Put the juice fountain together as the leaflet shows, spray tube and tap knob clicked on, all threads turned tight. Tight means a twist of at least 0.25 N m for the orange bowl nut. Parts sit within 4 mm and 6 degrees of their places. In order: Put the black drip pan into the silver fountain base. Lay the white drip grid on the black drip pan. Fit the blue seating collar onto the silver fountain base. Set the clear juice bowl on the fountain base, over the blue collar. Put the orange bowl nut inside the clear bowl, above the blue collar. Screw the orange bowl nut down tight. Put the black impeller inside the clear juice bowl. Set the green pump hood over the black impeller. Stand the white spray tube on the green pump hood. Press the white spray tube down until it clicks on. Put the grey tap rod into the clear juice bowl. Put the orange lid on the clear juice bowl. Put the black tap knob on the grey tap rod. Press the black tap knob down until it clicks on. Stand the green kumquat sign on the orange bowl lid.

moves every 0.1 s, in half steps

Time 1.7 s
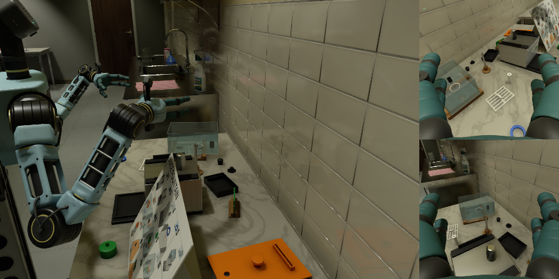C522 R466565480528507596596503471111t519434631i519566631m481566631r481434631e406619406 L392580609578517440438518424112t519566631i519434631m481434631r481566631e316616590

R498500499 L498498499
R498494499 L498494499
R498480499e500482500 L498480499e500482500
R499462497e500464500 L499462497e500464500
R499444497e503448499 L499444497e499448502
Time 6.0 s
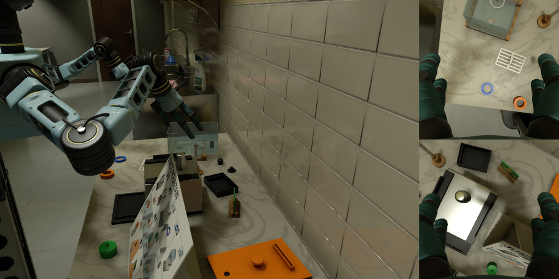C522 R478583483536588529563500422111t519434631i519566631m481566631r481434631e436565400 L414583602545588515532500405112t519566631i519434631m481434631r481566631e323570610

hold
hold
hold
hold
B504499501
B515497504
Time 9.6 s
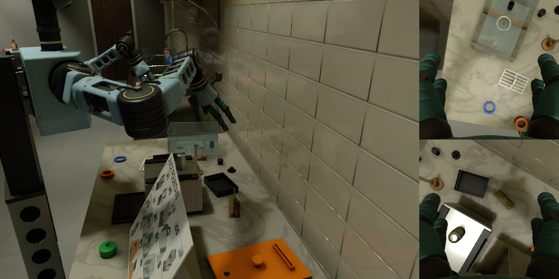C522 R503583498535588531566500425111t519434631i519566631m481566631r481434631e464547408 L433583613544588517536500407112t519566631i519434631m481434631r481566631e342569618

hold
hold
hold
hold
R499516506499494502500t500506500i500494500m500494500r500506500
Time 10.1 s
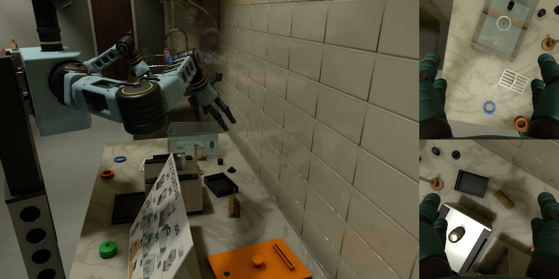C522 R503583498535588531566500425111t519434631i519566631m481566631r481434631e464546407 L433583613544588517536500407112t519566631i519434631m481434631r481566631e342569618

R500534518497484501500t500512500i500488500m500488500r500512500
R501562531495468502500t500512500
R503580541491452500500t500511500i500489500m500489500r500511500e524514529
R503590546490442502500t500511500i500489500m500489500r500511500e527522537
R504590546488436501500t500511500i500489500m500489500r500511500e530520543
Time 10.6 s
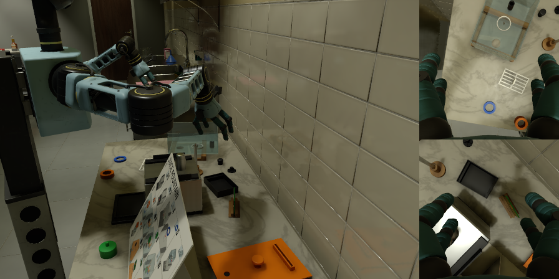C522 R504597505524591535585498447080t519453631i519549632m481549632r481451632e468549412 L433583613544588517536500407112t519566631i519434631m481434631r481566631e342569618

R503588546488432501500t500511500i500489500m500489500r500511500e531526550
R503588546488430501500t500511500i500489500m500489500r500511500
R503586546488432501500t500511500i500489500m500489500r500511500
R503586546489432504500t500512500i500489500m500489500r500511500
R503586546489432504500t500511500i500489500m500489500r500511500
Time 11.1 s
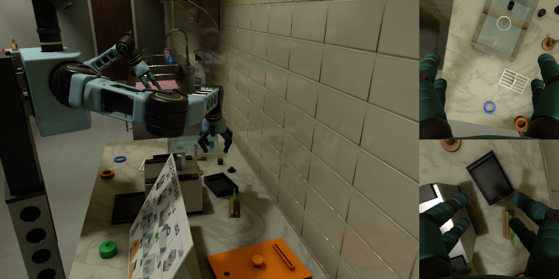C522 R504616515505594533600497494047t519470632i519534632m481534632r481466632e474555424 L433583613544588517536500407112t519566631i519434631m481434631r481566631e342570618

R502588547488432501500t500506499i500489499m500489499r500511499
R503592550488434501500t500504499i500494499m500494499r500506499
R503592550491440500500i500498499m500498499r500502499
R501578540493454501500t500509498i500489497m500489497r500511497
R499558530496468500500t500501500i500498500m500498500r500502500
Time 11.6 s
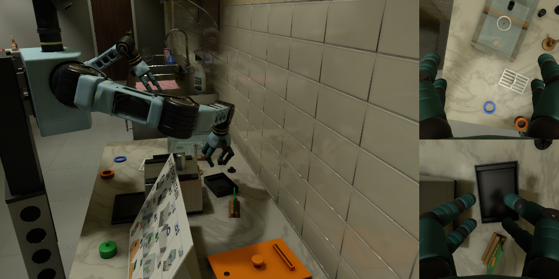C522 R505634525490596525593500536027t519479630i519522630m481522630r481478630e478563442 L433583613544588517536500407112t519566631i519434631m481434631r481566631e342570618

R499532517496482498500t500508498i500486497m500486497r500514497
R499514506t500496501i500503501m500503501r500497501
hold
hold
hold
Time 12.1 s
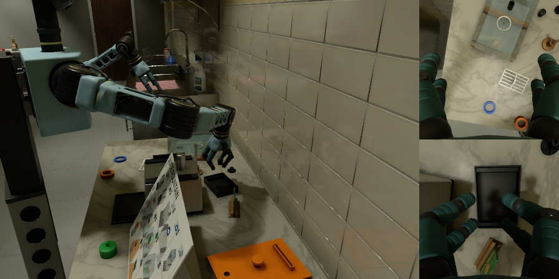C522 R505637526489597523591500541031t519476631i519523631m481523631r481477631e479565446 L433583613544588517536500407112t519566631i519434631m481434631r481566631e342569618

hold
R493512497
R487528494
R480546491
R475560488502498501500
R474566490
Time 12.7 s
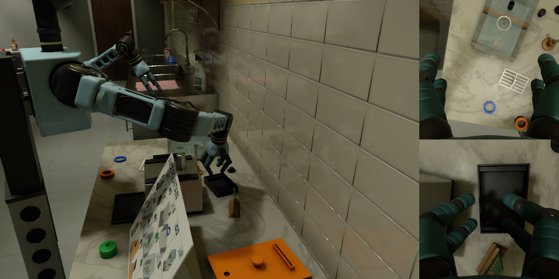C522 R502644525489597523591500541032t519476631i519524631m481524631r481476631e478568446 L433583613544588517536500407112t519566631i519434631m481434631r481566631e342570618

R477566489
R482562491
R487556494501500498500
R493548497
R496536498
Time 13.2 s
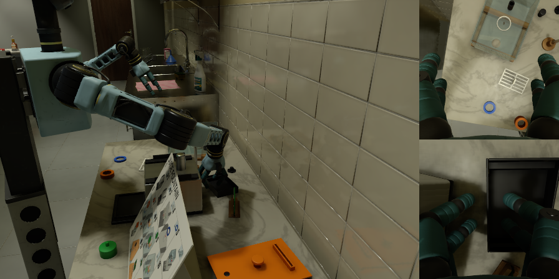C522 R499657524489596524591500542032t519476631i519524631m481524631r481476631e476573447 L433583613544588517536500407112t519566631i519434631m481434631r481566631e342570618

R499522497
R499510497
hold
hold
hold
Rt500504500i500496500m500496500r500504500
